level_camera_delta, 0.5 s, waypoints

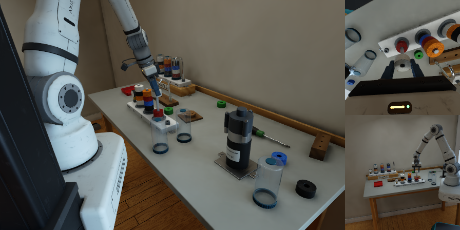R -90 308 880, 22 97 8, -32 0 95, 43. Base. Camera 465, -3 44 90, 100 6 0

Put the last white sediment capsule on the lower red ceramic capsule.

R500563501500500500496 B500500500
